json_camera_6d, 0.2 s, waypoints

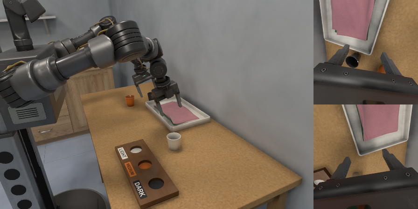R 65 20 993, 28 84 47, 88 -42 23, 85. L -47 -74 1232, 30 83 47, -87 44 -23, 85. Base. Camera 526, -6 -92 -40
{"right": {"position": [0.065, 0.020, 0.993], "rotation": [-0.391, -0.344, 0.854, 0.876, -0.423, 0.231], "gripper": 0.085}, "left": {"position": [-0.047, -0.074, 1.232], "rotation": [0.393, 0.341, -0.854, -0.870, 0.437, -0.226], "gripper": 0.085}, "base": [0.000, 0.000, 0.000]}

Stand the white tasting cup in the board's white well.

{"right": {"position": [0.066, 0.073, 0.896], "rotation": [-0.391, -0.341, 0.855, 0.911, -0.280, 0.304], "gripper": 0.085}, "left": {"position": [-0.136, -0.080, 1.284], "rotation": [0.394, 0.344, -0.852, -0.909, 0.286, -0.304], "gripper": 0.085}, "base": [0.000, 0.000, -0.001]}
